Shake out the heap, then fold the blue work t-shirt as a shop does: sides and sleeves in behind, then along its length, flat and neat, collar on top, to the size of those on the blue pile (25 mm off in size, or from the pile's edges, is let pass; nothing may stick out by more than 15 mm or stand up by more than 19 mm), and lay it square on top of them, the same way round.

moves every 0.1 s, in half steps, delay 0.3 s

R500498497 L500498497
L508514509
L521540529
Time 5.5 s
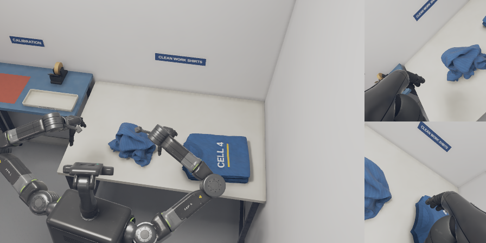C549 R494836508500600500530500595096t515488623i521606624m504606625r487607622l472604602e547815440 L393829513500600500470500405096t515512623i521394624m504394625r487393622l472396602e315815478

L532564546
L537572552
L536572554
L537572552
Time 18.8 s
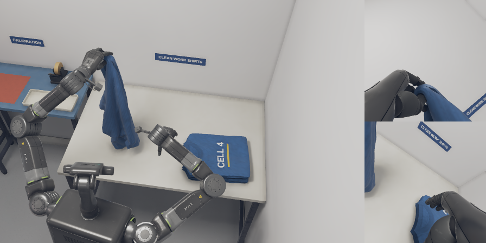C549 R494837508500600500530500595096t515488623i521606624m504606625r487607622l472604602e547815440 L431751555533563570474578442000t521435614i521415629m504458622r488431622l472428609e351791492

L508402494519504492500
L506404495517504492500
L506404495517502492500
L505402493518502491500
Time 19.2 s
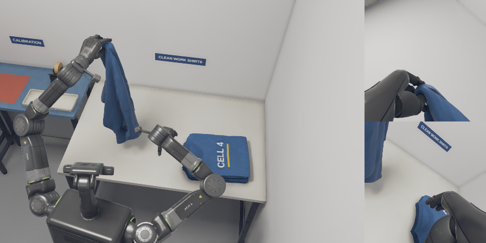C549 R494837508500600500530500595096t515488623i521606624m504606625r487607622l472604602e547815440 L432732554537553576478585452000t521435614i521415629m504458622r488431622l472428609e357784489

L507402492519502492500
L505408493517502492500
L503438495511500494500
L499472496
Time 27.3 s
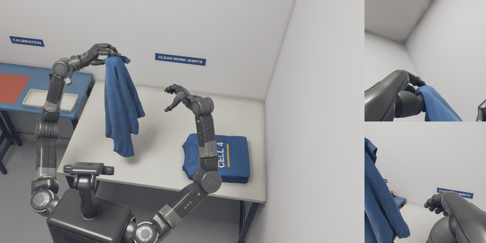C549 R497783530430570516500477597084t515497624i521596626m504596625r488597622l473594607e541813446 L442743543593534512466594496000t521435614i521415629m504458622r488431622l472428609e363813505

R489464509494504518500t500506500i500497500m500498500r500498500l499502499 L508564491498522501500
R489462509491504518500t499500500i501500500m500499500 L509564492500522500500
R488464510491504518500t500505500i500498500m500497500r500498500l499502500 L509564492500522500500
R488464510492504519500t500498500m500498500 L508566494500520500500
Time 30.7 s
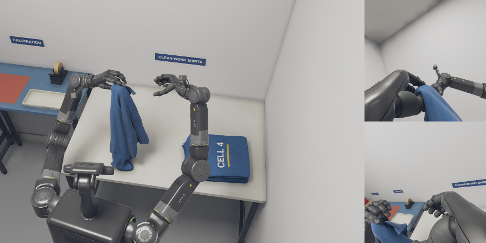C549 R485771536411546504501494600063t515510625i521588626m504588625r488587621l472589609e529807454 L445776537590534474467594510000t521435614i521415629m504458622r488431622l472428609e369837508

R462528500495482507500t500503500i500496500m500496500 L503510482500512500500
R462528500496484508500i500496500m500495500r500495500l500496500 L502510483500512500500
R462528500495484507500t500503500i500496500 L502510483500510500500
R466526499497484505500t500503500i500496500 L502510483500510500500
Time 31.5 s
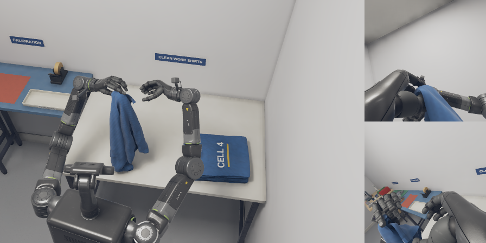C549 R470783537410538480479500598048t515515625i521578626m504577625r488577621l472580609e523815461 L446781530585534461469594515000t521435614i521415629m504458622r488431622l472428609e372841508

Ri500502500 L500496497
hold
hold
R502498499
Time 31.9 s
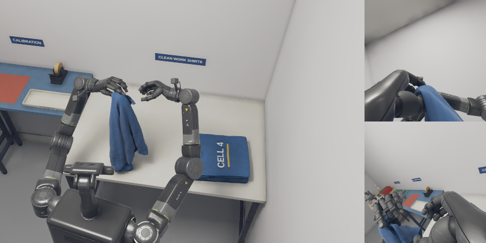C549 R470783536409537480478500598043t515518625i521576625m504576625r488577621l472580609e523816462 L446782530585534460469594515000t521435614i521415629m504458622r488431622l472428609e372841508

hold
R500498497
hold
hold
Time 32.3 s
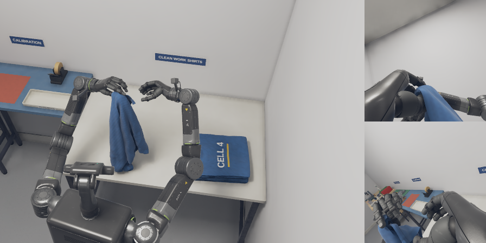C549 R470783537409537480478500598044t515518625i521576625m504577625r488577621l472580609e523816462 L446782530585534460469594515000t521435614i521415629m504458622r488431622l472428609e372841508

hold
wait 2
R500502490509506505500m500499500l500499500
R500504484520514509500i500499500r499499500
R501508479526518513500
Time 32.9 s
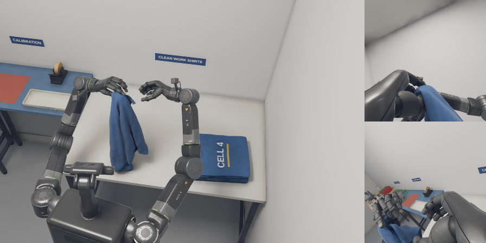C549 R470783537409537480478500598044t515518625i521576625m504577625r488577621l472580609e523816462 L446782530585534460469594515000t521435614i521415629m504458622r488431622l472428609e372841508

R501504479527520514500t500501499i500501500m500501500r500499500l500499500
R498506478525518515500i500499500m500499500
R498506478527518514500t500501500m500498500r500499500l500499500
R496506480527518514500t500504500i500498500m500499500
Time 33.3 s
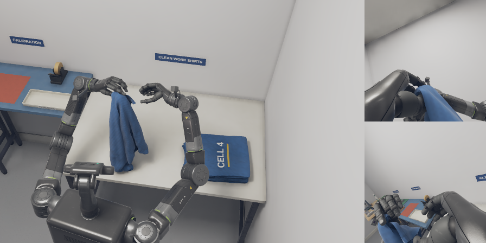C549 R469784535406534492487487598044t515517625i521576625m504576625r487577622l472579609e529825459 L446782530585534460469594515000t521435614i521415629m504458622r488431622l472428609e372841508

R496506480527520514500t500501500m500499500r500499500l500499500
R496508480525518515500t500503500i500498500
R496508480525518515500t500499500i500499500m500499500r500499500l500499500
R498508481525518515500
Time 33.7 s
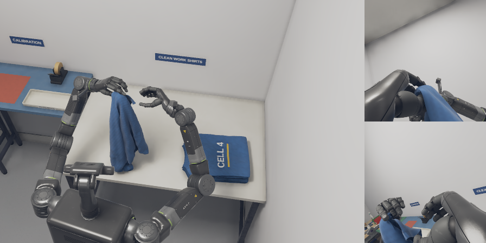C549 R469785532404526507499471596041t515519624i521575625m504575625r487576622l472578609e537836454 L446782530585534460469594515000t521435614i521415629m504458622r488431622l472428609e372841508

R498508481527518514500t500499500m500499500r500499500l500499500
R496508480526518513500r500499500
R495508481526518513500t500501500i500499500m500499500r500499500l501498500
R494508479527518514500t500504500i500498500r500499500
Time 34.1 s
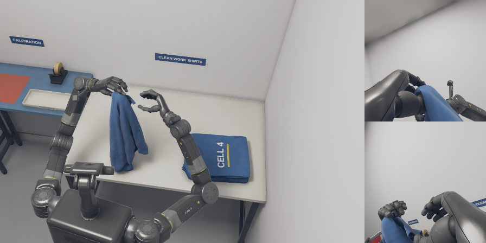C549 R469786529404512525517454587039t515520624i521573625m504574625r487575622l472577609e541845448 L446782530585534460469594515000t521435614i521415629m504458622r488431622l472428609e372841508

R492508481527518514500t500501500i500499500m500499500r500499500
R492508481527518514500t500503500i500499500
R495508484527520514500t500499500m500499500r500499500l500499500
R496508483527520514500t500503500i500499500
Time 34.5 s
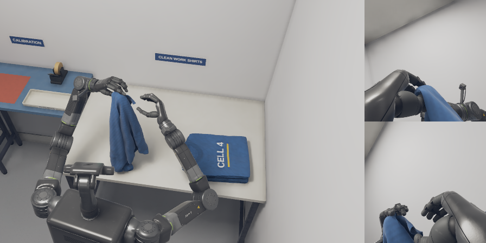C549 R468788527407499537531442575036t515522624i521572625m504573625r487574622l473575609e542854445 L446782530585534460469594515000t521435614i521415629m504458622r488431622l472428609e372841508

R497508484524518514500t500499500
R498504488518512509500
Ri500501500
hold
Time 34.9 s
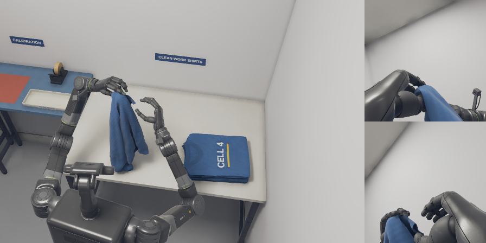C549 R468789524413483547545434560034t515523624i521571625m504572625r487573622l473574609e529873448 L446782530585534460469594515000t521435614i521415629m504458622r488431622l472428609e372841508

R500498497
hold
hold
hold
hold
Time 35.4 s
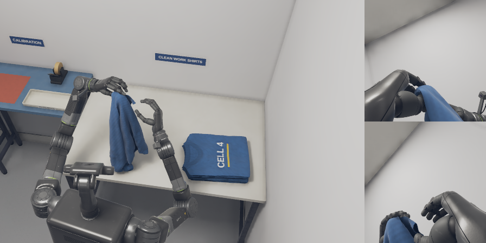C549 R467790523416478549549432554036t515522624i521572625m504572625r487573621l473574609e522880448 L446782530585534460469594515000t521435614i521415629m504458622r488431622l472428609e372841508

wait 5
R495494504e482504509
R488490510e473502517
R484488515500500503500e466500522
R484488515e472496520
R484490513e474496516
R482490509e479496515
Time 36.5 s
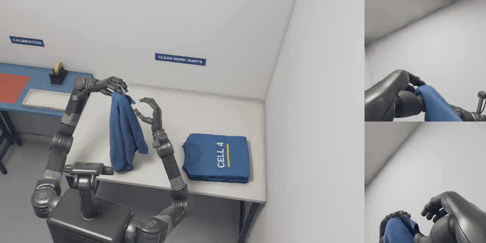C549 R466789525415478549549432555036t515522624i521572625m504572625r487573621l473574609e519880449 L446782530585534460469594515000t521435614i521415629m504458622r488431622l472428609e372841508

R482492507e480496514
R482494507e482496512
R482494507e482496512
R482494507e483496511
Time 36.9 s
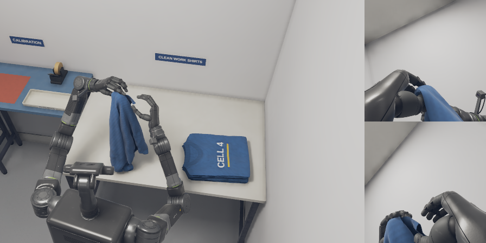C549 R463787528416477549550433555036t515522624i521572625m504572625r487573621l473574609e514880453 L446782530585534460469594515000t521435614i521415629m504458622r488431622l472428609e372841508

R488496504e488496507
Re495496504
R500496497
Rt500502500i500498500m500498500r500497500l500498500
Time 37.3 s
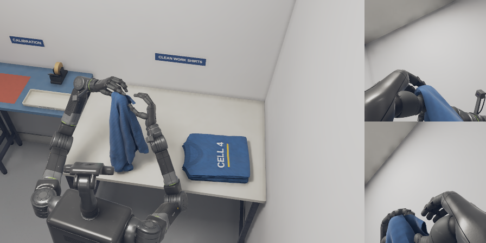C549 R460787530416477549550433555036t515522624i521572625m504572625r487573621l473574609e511879455 L446782530585534460469594515000t521435614i521415629m504458622r488431622l472428609e372841508

Rt500505500i500496500m500496500r500495500l500496500
Ri500496500m500496500r500495500l500495500
Rt500504500i500496500m500496500r500495500l500495500
Rt500504500i500496500m500496500r500495500l500495500
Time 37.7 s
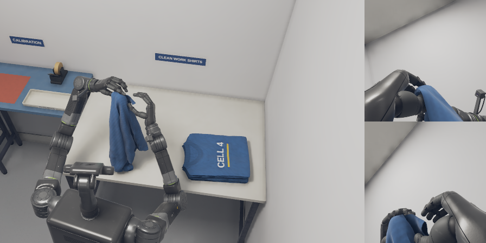C549 R459786530416477549550433555034t515522624i521571625m504571625r488571622l473573609e510879455 L446782530585534460469594515000t521435614i521415629m504458622r488431622l472428609e372841508

Rt500504500i500496500m500496500r500495500l500495500
Rt500504500i500496500m500496500r500495500l500495500
Rt500504500i500496500m500496500r500495500l500495500
Rt500504500i500496500m500496500r500495500l500495500
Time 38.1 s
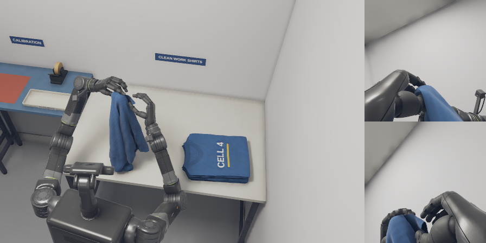C549 R459786530416477549550433555023t515528624i521566625m504566625r488564622l473567609e510879455 L446782530585534460469594515000t521435614i521415629m504458622r488431622l472428609e372841508

Rt500504500i500496500m500496500r500495500l500494500
Rt500504500i500495500m500496500r500495500l500494500
Rt500504500i500495500m500496500r500495500l500494500
Rt500504500i500495500m500496500r500495500l500494500
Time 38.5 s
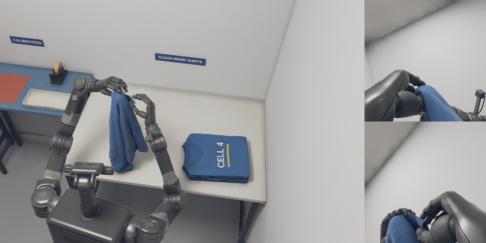C549 R459786530416477549550433555013t515533624i521561625m504561625r487558622l472560609e510879455 L446782530585534460469594515000t521435614i521415629m504458622r488431622l472428609e372841508

Rt500504500i500495500m500496500r500495500l500494500
Rt499504500i500495500m500496500r500495500l500495500
Rt499505500i500495500m500496500r500496500
Rt500506500i500494499m500495500r500497500
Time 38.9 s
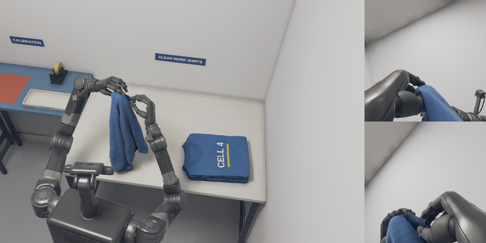C549 R459786530416477549550433555004t516537624i521556625m504557625r487553622l472554610e510879455 L446782530585534460469594515000t521435614i521415629m504458622r488431622l472428609e372841508

Rt500507499i500493498m500495500
Rt500505499i500494498m500494499
Rt501510497i499493498m500497499
Rt502522491i498487495m500495496
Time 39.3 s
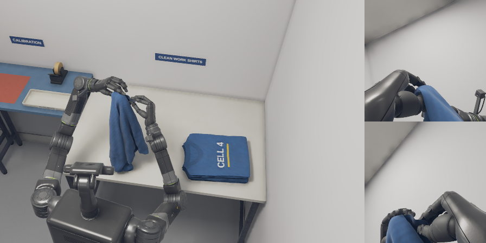C549 R459786530416477549550433555000t515539625i521553626m504553626r487548622l472549610e510879455 L446782530585534460469594515000t521435614i521415629m504458622r488431622l472428609e372841508

Rt504533485i498482492m501492495
Rt505536483i498480491m501491495
Rt505535483
hold
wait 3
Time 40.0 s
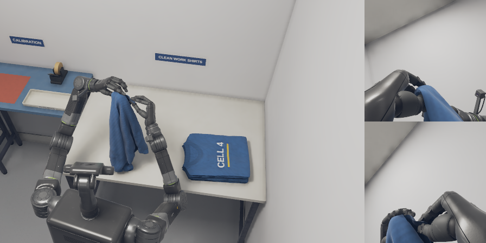C549 R459786530416477549550433555000t515540625i521551626m505551626r487547622l472549610e510879455 L446782530585534460469594515000t521435614i521415629m504458622r488431622l472428609e372841508

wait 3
Lt498497498
Lt496509504i500502500m500493502r500498500l500498500
Lt495530509i500504498m499477504r500493500l500493500
Lt495544510m499464505r500490500l501491500
Lt496540507i501500498m500472502l501492500
Lt498528502i500502498m501486499
Lt499513500m501494499
Lt500505499i500502499
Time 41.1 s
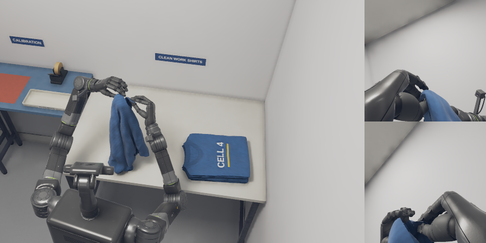C549 R459786530416477549550433555000t515540625i522551626m505551626r487547622l472549610e510879455 L446782530585534460469594515004t518451620i521419628m504445625r488426622l472424609e372841508

hold
hold
L500498497501500502500t500501500i500498500m500498499r500498500l500499500
L490494503503496507500
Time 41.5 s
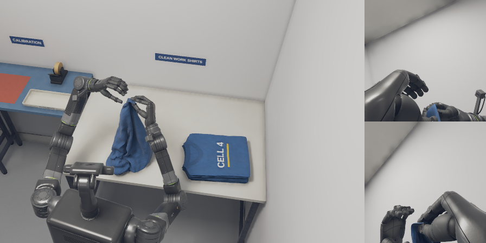C549 R459786530416477549550433555000t515540625i522551626m505551626r487547622l472549610e510879455 L446782530585534460469594515049t515486625i521421625m504422626r488421622l473418609e372841508

L478490508506494513500t500502500i500498500m500498500r500497500l500498500
L469488512507492518500
L468488511507492518500t500503500i500498500m500498500r500498500l500498500
L470488511507492518500
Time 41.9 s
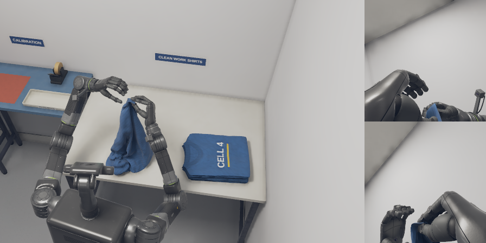C549 R459786530416477549550433555000t515540625i522551626m505551626r487547622l472549610e510879455 L446782530584536460468593516052t515487624i521420625m504420625r488419622l473417609e372840508

L470488511508492519500i500498500m500498500r500498500l500498500
L472486513508492519500t500502500i500498500m500498500l500498500
L469490512507490518500i500498500m500498500r500498500l500498500
L460502514505486516500t500502500i500498500m500498500
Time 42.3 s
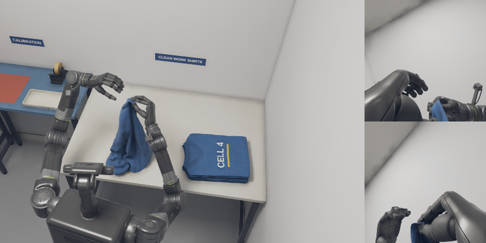C549 R459786530416477549550433555000t515540625i522551626m505551626r487547622l472549610e510879455 L440780533582547467456588517056t515489624i521418625m504418625r488417622l473415609e367833508

L447518517503482513500t500502500i500498500m500498500r500498500l500499500e447496492
L440526521502478512500i500498500l500499500e439512488
L436528523500476510500t500502500i500498500m500498500r500498500l500498500e440518487
L438528522503476510500r500498500e445516486
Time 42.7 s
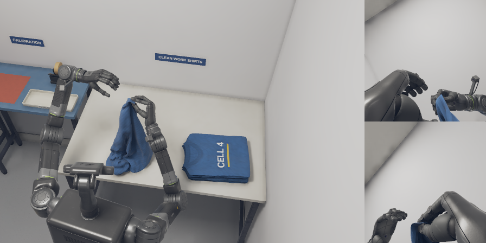C549 R459786530416477549550433555000t515540625i522551626m505551626r487547622l472549610e510879455 L434779536578556473447583518060t515491624i521416625m504416625r488415622l472413609e364826507

L440528521503478510500t500502500i500498500m500498500l500499500
L441528519502478512500r500498500l500499500
L441526519502478512500t500502500i500498500m500498500l500498499
L440526521502476512500t500502500r500498500
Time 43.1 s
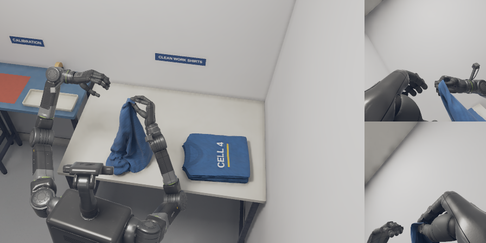C549 R459786530416477549550433555000t515540625i522551626m505551626r487547622l472549610e510879455 L423784542576563485438578511064t515493624i521414625m504414625r488413622l472410609e352829504

L444524520502478509500
L463516512501486507500
L485506504
hold
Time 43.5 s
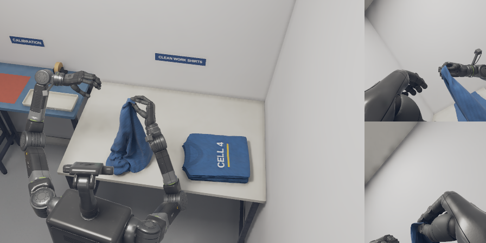C549 R459786530416477549550433555000t515540625i522551626m505551626r487547622l472549610e510879455 L409791547573569498431573501068t515495624i521411625m504411625r488411622l473412609e342831501

hold
hold
hold
hold
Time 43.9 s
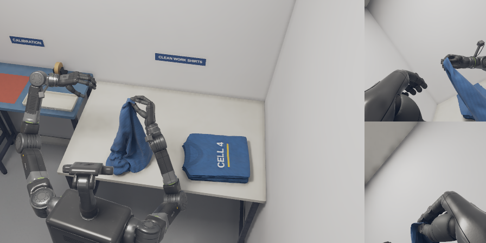C549 R459786530416477549550433555000t515540625i522551626m505551626r487547622l472549610e510879455 L404794550570571503429570497069t515495624i521411625m504411625r488410622l473412610e339832499

hold
hold
hold
hold
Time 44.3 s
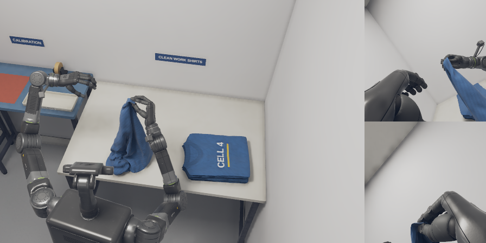C549 R459786530416477549550433555000t515540625i522551626m505551626r487547622l472549610e510879455 L404794550570571503429570497069t515495624i521411625m504411625r488410622l473412610e339832499

hold
R505484496492500493500
R506472498483500488500
R507460497477500485500
R506460498476500483500
R506460498476500483500
R506460498476500483500e528426519
R506462498476500483500e524426517
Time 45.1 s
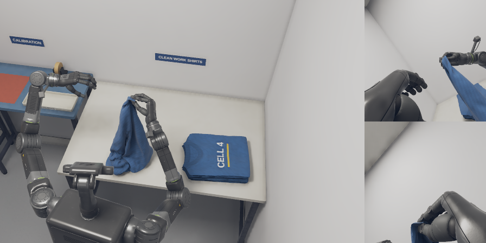C549 R460783530415487550546435561000t515540625i522551626m505551626r487547622l472549610e514872457 L404794550570571503429570497069t515495624i521411625m504411625r488410622l473412610e339832499

R506460498476502483500
R507462499477502485500
R507460499477500485500
R507460499476500483500
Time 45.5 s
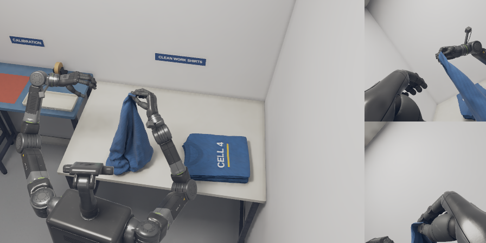C549 R460776530414504551539441571000t515540625i522551626m505551626r487547622l472549610e520858461 L404794550570571503429570497069t515495624i521411625m504411625r488410622l473412610e339832499

R506460498476500483500
R506462498476500483500
R504462499476500483500
R506460501477502485500
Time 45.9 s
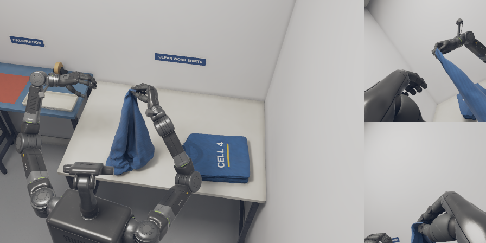C549 R461770531416521549533449579000t515541625i522551626m505551626r487547622l472549610e524842463 L404794550570571503429570497069t515495624i521411625m504411625r488410622l473412610e339832499

R504458499480502485500
R502448493490502485500
R498434488503502485500
R499424486511502486500
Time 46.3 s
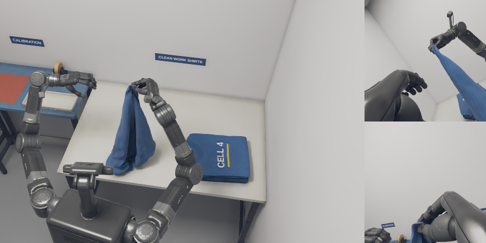C549 R462764531419537545529459586000t515541625i522551626m505551626r487547622l472549610e523826463 L404794550570571503429570497069t515495624i521411625m504411625r488410622l473412610e339832499

R499422486511502486500e488426482 Le501498502
R499422486511502486500e487424477
R499420486513502487500e479432481
R499422486514502486500
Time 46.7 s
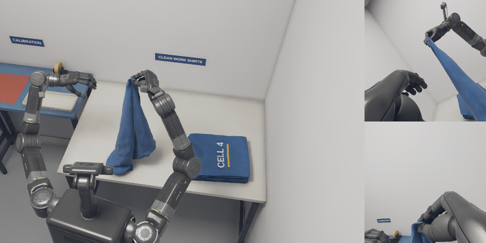C549 R462755531423546544526459587000t515541625i522551626m505551626r487547622l472549610e520812462 L404794550570571503429570497069t515495624i521411625m504411625r488410622l473412610e339832499

R497422487514502486500
R498422488513504487500
R497422487513502487500
R499422486513502487500
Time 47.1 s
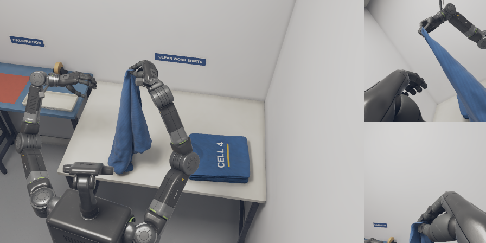C549 R462739529428550549521449583000t514541625i522551626m505551626r487547622l472549610e517798458 L404793550570571503429570497069t515495624i521411625m504411625r488410622l473412610e339831499

R499428486513502487500
R501452489
R502476493505502496500
hold
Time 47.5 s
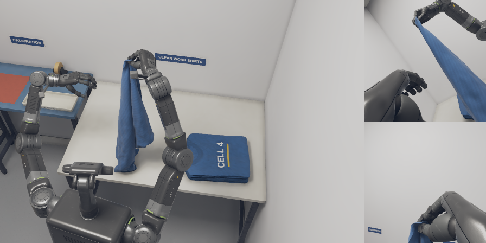C549 R461725527434552554517440578000t514541625i522551626m505551626r487547622l472549610e509785453 L404794550570571503429570497069t515495624i521411625m504411625r488410622l473412610e339831499

hold
R502498496
hold
hold
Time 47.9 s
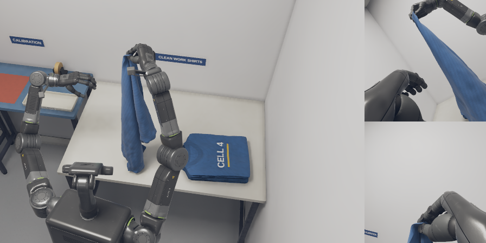C549 R461719526437553557516437576000t514541625i522551626m505551626r487547622l472549610e505780451 L404794549570571503429570497069t515495624i521411625m504411625r488410622l473412610e339831499

R502496493
hold
hold
hold
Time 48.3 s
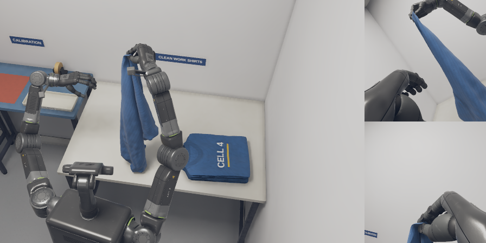C549 R461719526437553557516437576000t514541625i522551626m505551626r487547622l472549610e505780451 L404794550570571503429570497069t515495624i521411625m504411625r488410622l473412610e339831499

hold
hold
hold
hold
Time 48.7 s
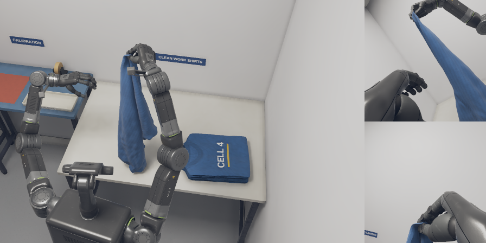C549 R461719526437553557516437576000t514541625i522551626m505551626r487547622l472549610e505780451 L404794550570571503429570497069t515495624i521411625m504411625r488410622l473412610e339831499

hold
hold
hold
hold
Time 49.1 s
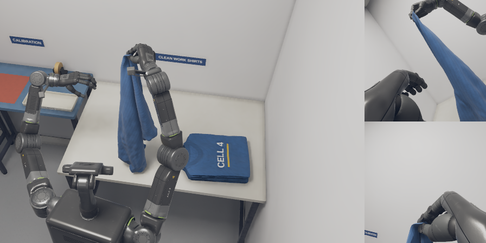C549 R461719526437553557516437576000t514541625i522551626m505551626r487547622l472549610e505780451 L404794550570571503429570497069t515495624i521411625m504411625r488410622l473412610e339831499

hold
hold
hold
hold
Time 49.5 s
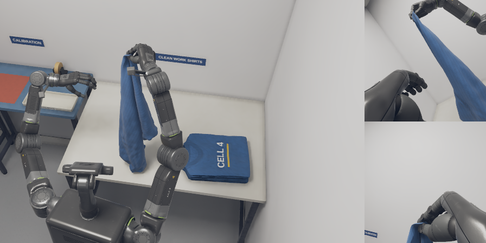C549 R461719526437553557516437576000t514541625i522551626m505551626r487547622l472549610e505780451 L404794550570571503429570497069t515495624i521411625m504411625r488410622l473412610e339831499

hold
hold
hold
hold
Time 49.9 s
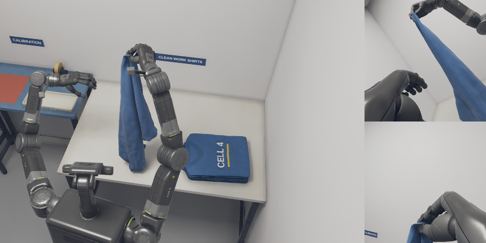C549 R461719526437553557516437576000t514541625i522551626m505551626r487547622l472549610e505780451 L404794550570571503429570497069t515495624i521411625m504411625r488410622l473412610e339831499

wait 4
R501492492501498502500 L508502501490498500500
R498486488 L515508503479498499500r500501500
R497482487504496502500 L521512506470498498500
R494482487504496502500 L521512506469500500500t500499500i500501500m500501500l499497499
R496484488505496503500 L522512508469500500500
R497484487504496505500 L522512508472500500500
